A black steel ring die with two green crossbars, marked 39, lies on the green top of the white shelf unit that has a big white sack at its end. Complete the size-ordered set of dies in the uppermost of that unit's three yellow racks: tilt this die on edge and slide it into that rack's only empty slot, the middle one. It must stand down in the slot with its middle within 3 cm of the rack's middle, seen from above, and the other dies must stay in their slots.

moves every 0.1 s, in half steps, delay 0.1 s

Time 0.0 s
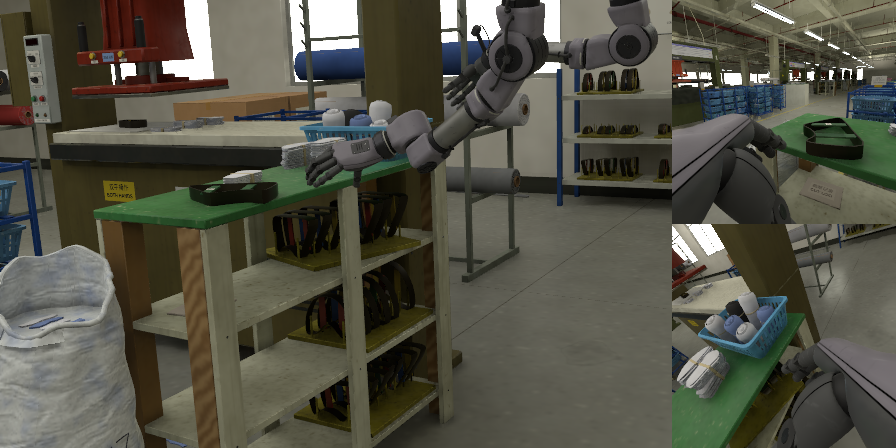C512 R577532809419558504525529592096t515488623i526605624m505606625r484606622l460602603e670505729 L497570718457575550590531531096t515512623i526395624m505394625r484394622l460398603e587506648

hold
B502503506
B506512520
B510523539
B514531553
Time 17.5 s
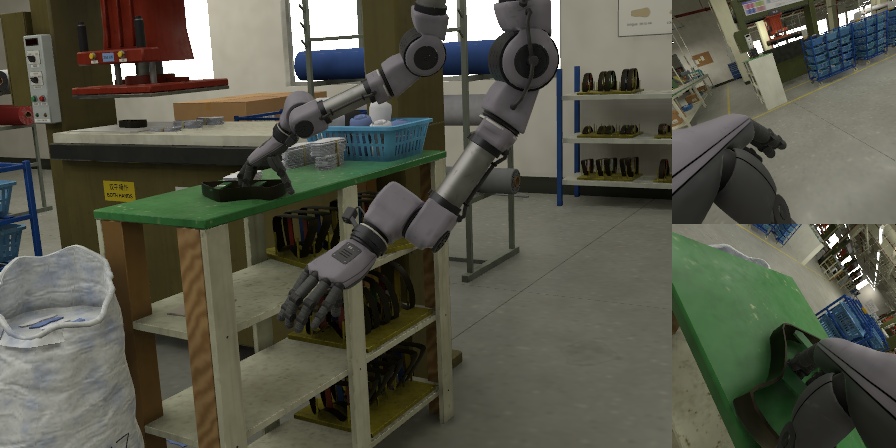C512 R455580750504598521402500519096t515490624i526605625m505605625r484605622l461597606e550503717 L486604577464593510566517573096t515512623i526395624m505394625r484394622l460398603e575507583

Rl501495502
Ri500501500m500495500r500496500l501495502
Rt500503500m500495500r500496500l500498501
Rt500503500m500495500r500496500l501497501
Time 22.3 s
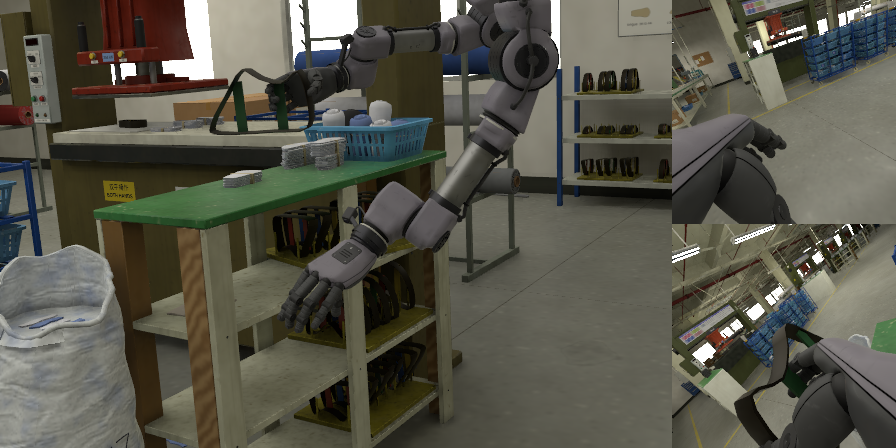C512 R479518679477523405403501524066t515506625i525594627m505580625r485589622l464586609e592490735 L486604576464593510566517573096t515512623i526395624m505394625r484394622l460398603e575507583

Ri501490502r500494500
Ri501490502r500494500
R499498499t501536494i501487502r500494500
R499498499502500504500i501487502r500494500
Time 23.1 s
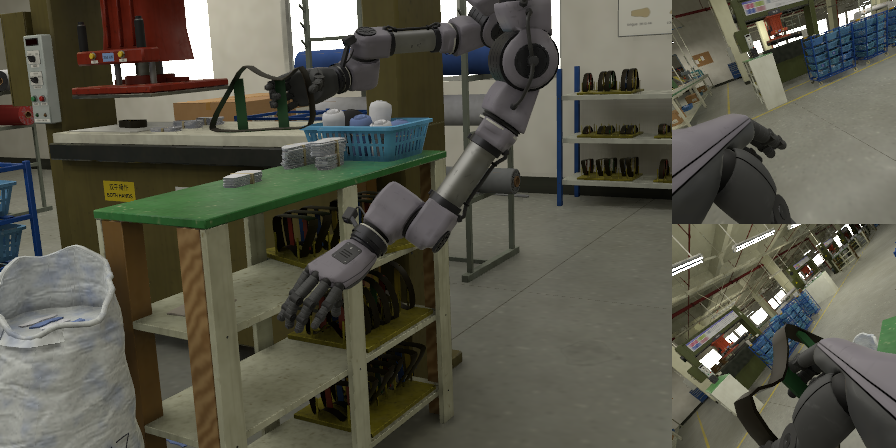C512 R479518678476520405403500524067t515506625i525596627m505580625r485589622l464585609e592489736 L486604577464593510566517573096t515512623i526395624m505394625r484394622l460398603e575507583

Ri501487502r500495500 B496488473
Ri501487502r500495500 B493481454
Ri501487502r500495500 B491475441
Ri501487502r500495500 B490472436
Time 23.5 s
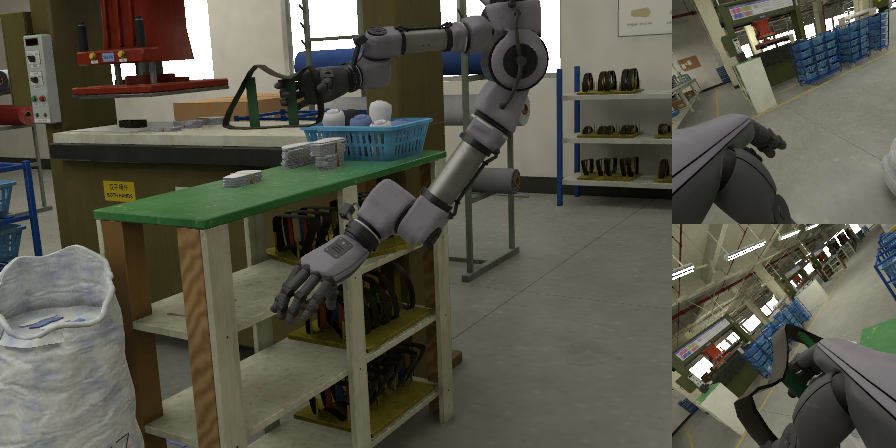C512 R488518700464520409407500537067t515506625i525596627m505580625r485589622l464585609e605489740 L481604598466593515575517563096t515512623i526395624m505394625r484394622l460398603e571507590

Ri501488502r500495500 B490473438
Ri501488502r500495500 B491476446
Ri501488502r500495500 B494484463
Ri501487502r500495500 B497492481
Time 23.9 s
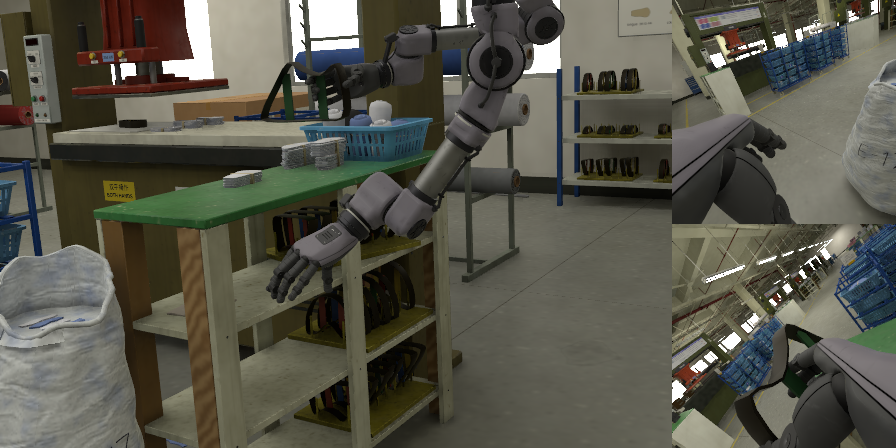C512 R501518720452521415413500549067t515506625i525597627m505580625r485589622l464586609e624489745 L480605620469593519583517553096t515512623i526395624m505394625r484394622l460398603e567507602

Ri501487502r500495500 B499495488
Ri501487502r499495500 B500490478
Ri501488502r499495500 B500482460
Rt502536494i501488502r499495500 B499474444
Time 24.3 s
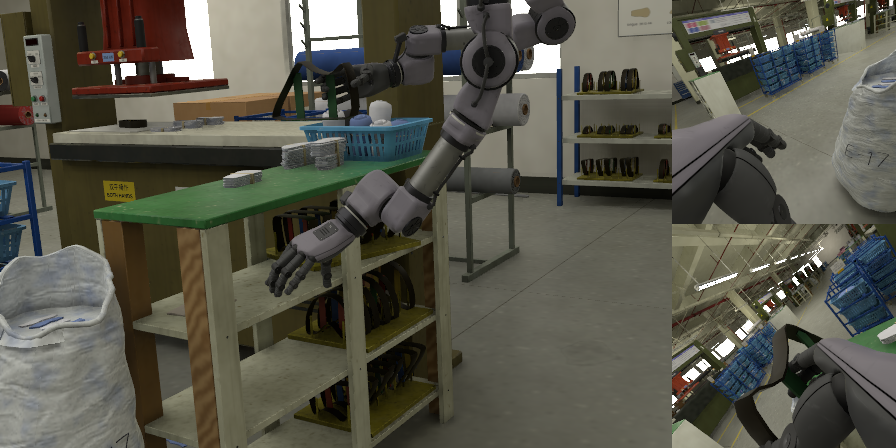C512 R506518728446520418416500555067t515506625i525596627m505580625r485589622l464586609e631489745 L479604630470593521587517547096t515512623i526395624m505394625r484394622l460398603e565507607

Ri501488502r499495500 B498470436
Ri501488502r499495500 B497471438
Ri501488502r499495500 B498474444
Ri501488502r499495500 B499481459
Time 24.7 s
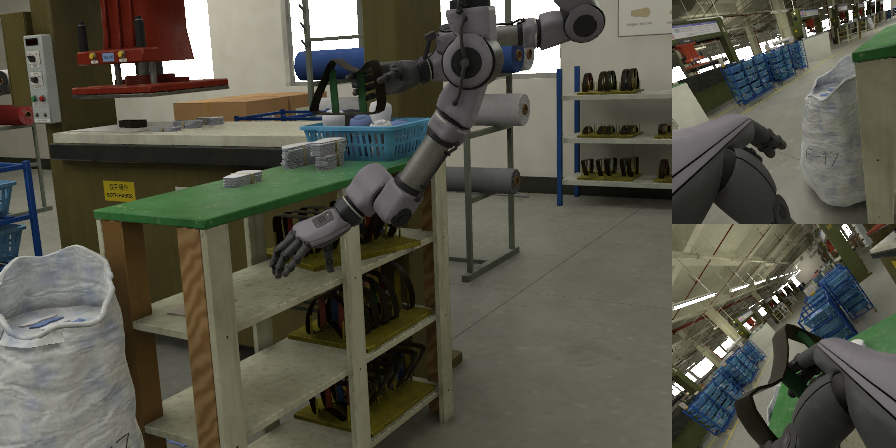C512 R524518753433520429427500569067t515506625i525597627m505580625r485589622l464586609e650489747 L480605661474593526593517531096t515512623i526395624m505394625r484394622l460398603e560507622

Ri501488502r499495500 B499490477
Ri501488502r499495500 B500495488
Ri501488502r499495500 B502492481
Ri502488502r499495500 B504484463
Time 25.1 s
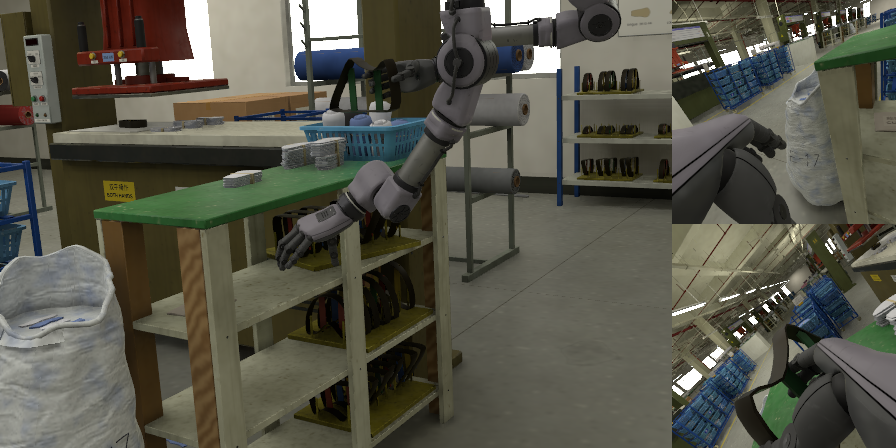C512 R531518759428520433432500573067t515506625i525597627m505580625r485589622l464585609e657489746 L481604670476593528595517525096t515512623i526395624m505394625r484394622l460398603e559507628

Ri502488502r499495500 B505476447
Ri502488502r499495500 B506471437
Ri502488502r499495500 B506471436
Ri502488502r499495500 B505475443
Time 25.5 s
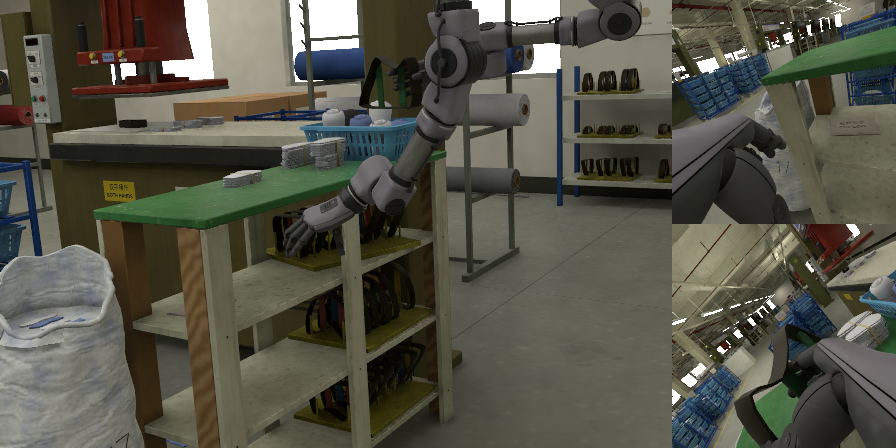C512 R550518779418520446445500583067t515506625i525597627m505580625r485589622l464586609e672489745 L486604700481593532598517509096t515512623i526395624m505394625r484394622l460398603e556507644

Ri502488502r499495500 B504480455
Ri502488502r499495500 B503488473
Ri502488502r499495500
Ri502488502r499495500
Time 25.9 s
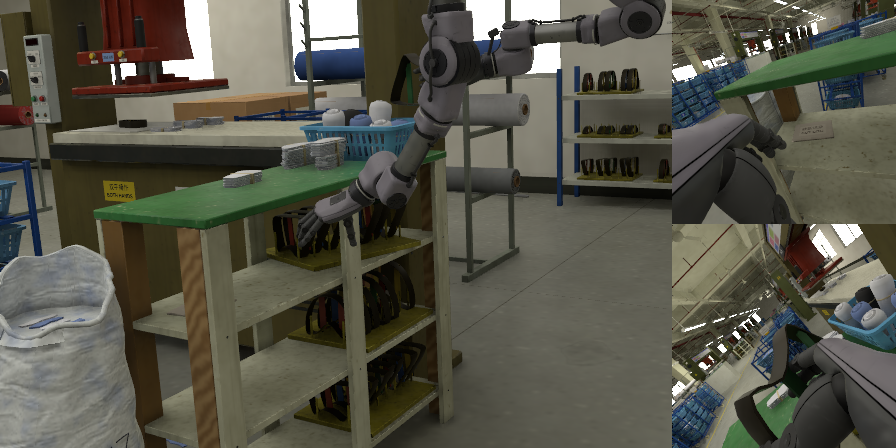C512 R562518788414520454453500588067t515506625i525597627m505580625r485589622l464585609e680489743 L491605715484593533598517500096t515512623i526395624m505394625r484394622l460398603e555507653

Ri502489502r499495500
Ri502489502r499495500
Ri502489502r499495500
Ri502488502r499495500
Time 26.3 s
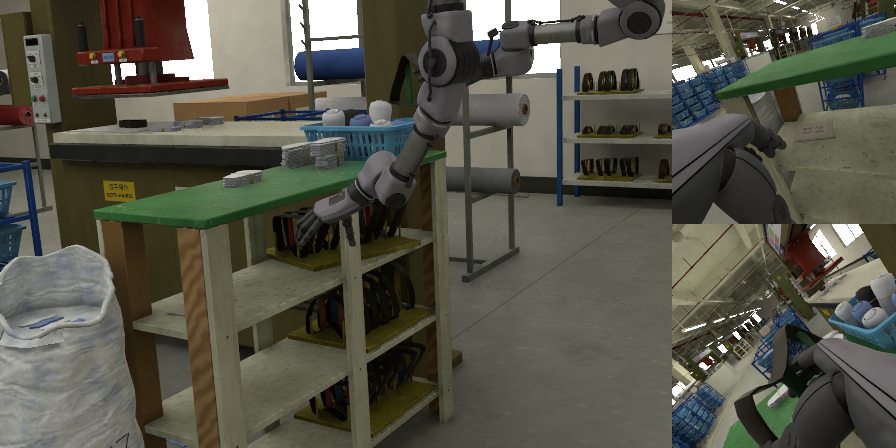C512 R561518787414520453452500588067t515506625i525597627m505580625r485589622l464585609e679489743 L491604714484593533598517501096t515512623i526395624m505394625r484394622l460398603e555507652

Ri502488502r499495500
Ri502488502r499495500
Ri502489502r499495500
Ri502489502r499495500
R500498500i502489502r499495500
R500500500i502489502r499495500 L500502500
R500506500i502489502r499495500e500508500 L500508500e500508500
R499514501i502489502r499495500e500518500 L499516501e500518500
R499520501i502489502r499495501e501524501 L499524501e501526499
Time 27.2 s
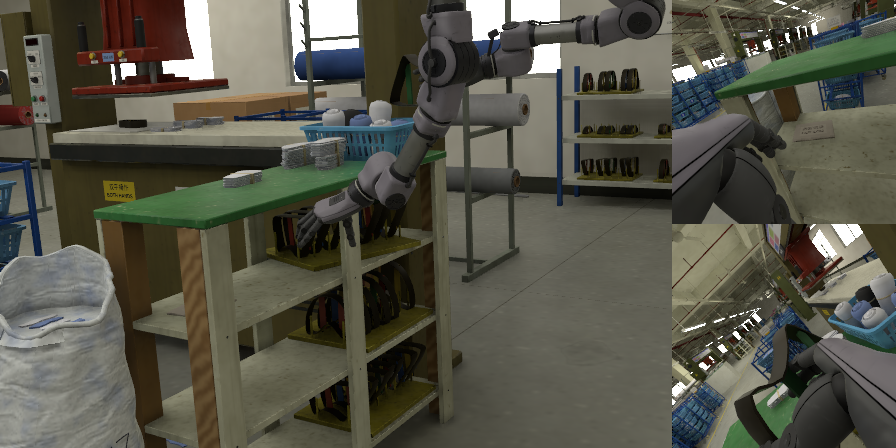C512 R561520787414520453452500588067t515506625i525597627m505580625r485589622l464585609e679491743 L491606714484593533598517500096t515512623i526395624m505394625r484394622l460398603e555509652

R499524501i502489502r499495501e501528501 L501528501e501530499
R500532500i502489502r499495500e500536500 L501536501e501536499
R500538500i502489502r499496500e500540500 L500540500e500540500
R500544500i502489502r499496500e500542500 L499546501e496542502
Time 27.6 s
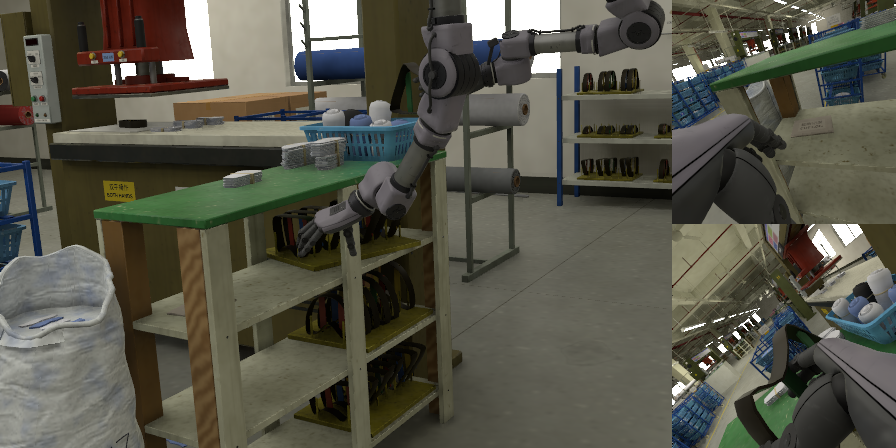C512 R561526787414520453452500588067t515506625i525597627m505580625r485589622l464585609e680498743 L491612714484593533599517500096t515512623i526395624m505394625r484394622l460398603e555516652

R499552501i502489502r499495500e497546500 L499554501e490544505
R499550501i503489502r499495500e497546500 L499552501e490544505
R500542500i503489502r499495500e500542500 L500544500e497542500
R500540500i503489502r499495500e500540500 L500544500e500542500
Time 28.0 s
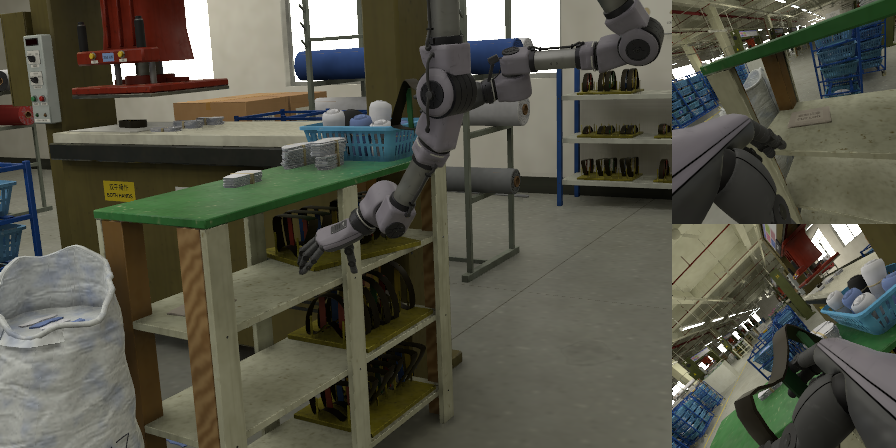C512 R561536787414520453452500588067t515506625i525597627m505580625r485589622l464585609e679508743 L491623714483593533598517501096t515512623i526395624m505394625r484394622l460398603e554525653

R500540500i503489502r499495500e500542500 L500544500e500544500
R499540501i503489502r499495500e500544500 L497542500e500544500
R499540501i503489502r498495500e500544500 L500544500e501544499
R500540500i503489502r498495500e500542500 L501544499e500542500
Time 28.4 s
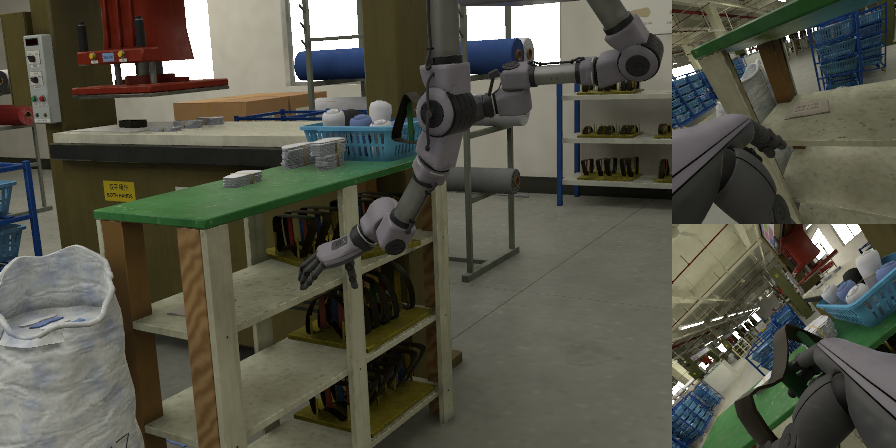C512 R561546787414520453452500588067t515506625i525597627m505580625r485589622l464585609e679517743 L491633714484593533598517501096t515512623i526395624m505394625r484394622l460398603e553534653

R500540500i503489502r498495500e501542501 L500542500e500542500
R500538500i503489502r498495500e501542501 L499540501e501542499
R499540501i503489502r498495500e500544500 L500544503e500544500
R499540501i503489502r498495500e500544500 L501542501e503544500
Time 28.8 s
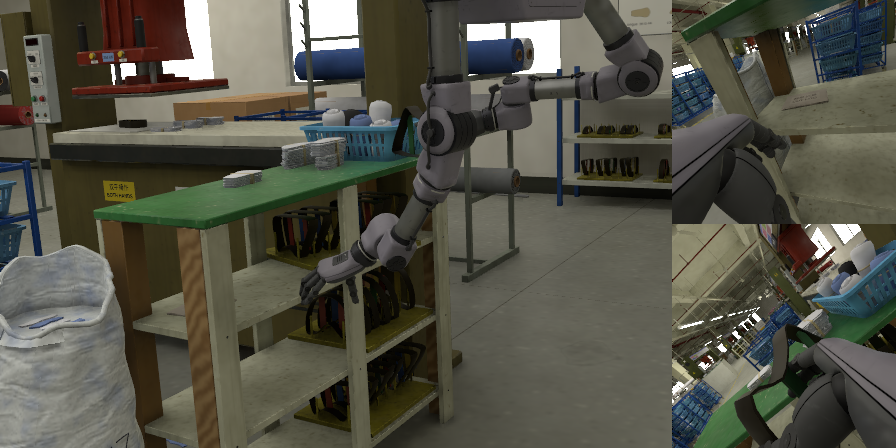C512 R561554787414520453452500588067t515506625i525597627m505580625r485589622l464585609e679526743 L491641714484593533598517500096t515512623i526395624m505394625r484394622l460398603e553543653

R499542501i503489502r498495500e500544500 L500544500e500544500
R500542500i503489502r498495500e501542501 L500544500e500544500
R500540500i503489502r498495500e501542501 L499542501e500544500
R500542500i503489502m500491499r498495500e500542500 L499544501e499544501
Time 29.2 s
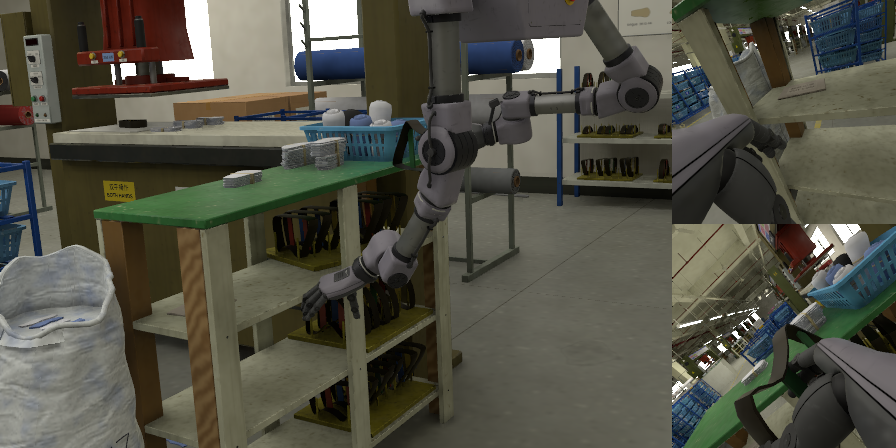C512 R561563787414520453452500588067t515506625i525597627m505580625r485589622l464585609e679535743 L491650714484593533598517501096t515512623i526395624m505394625r484394622l460398603e554552653

R499542501i503489502r498495500e500544500 L500546500e499544501
R499540501i503489502r498495500e500544500 L500542500e500544500
R499536501i503489502m500490499r498495500e501542501 L499538501e503542497
R500542500i503489502r498495500e500542500 L501544501e499544501
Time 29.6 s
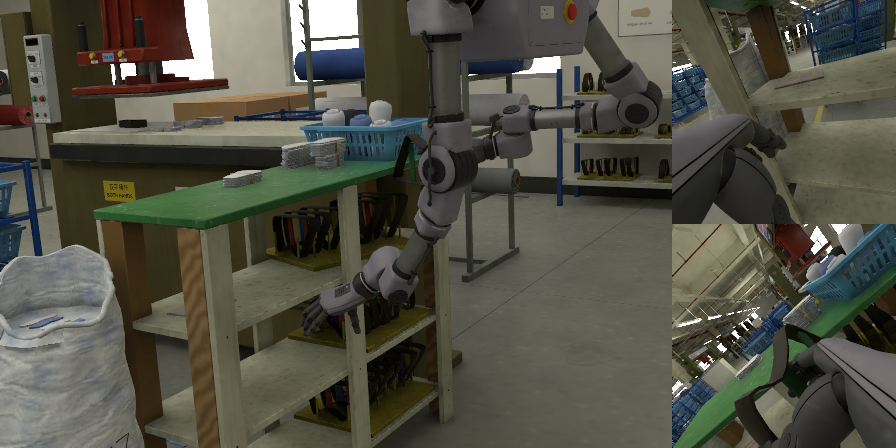C512 R561573787414520453452500588068t515506625i525597627m505580625r485589622l464586609e679544743 L491659714483593533598517501096t515512623i526395624m505394625r484394622l460398603e554562653

R500540500i503489502r498495500e500542500 L500544500e499542501
R500540500i503489501r498495500e500542500 L500542500e500542500
R499538501i503489501r498495500e501542501 L499540501e501542499
R499540501i503490501r498495500e500542500 L500542503e500542500
